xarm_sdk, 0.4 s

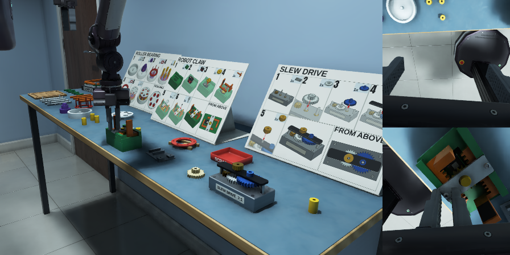R 396 67 73, 0 0 -100, 91 -42 0, 13. L 348 376 383, 0 0 -100, 0 -100 0, 110. Base. Camera 82 -943 375, 49 82 -29, 86 -51 0
right.set_servo_cartesian([395.5, 67.3, 73.3, 179.8, 0.1, 64.9])
right.set_gripper_position(100)
left.set_servo_cartesian([348.1, 376.1, 382.7, 179.9, 0.2, 0.0])
left.set_gripper_position(850)
base.move(0.0, 0.0, 0.0)

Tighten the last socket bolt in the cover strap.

right.set_servo_cartesian([394.6, 66.5, 73.6, 179.9, 0.1, 67.1])
left.set_servo_cartesian([348.1, 376.1, 382.9, 179.9, 0.1, 0.0])
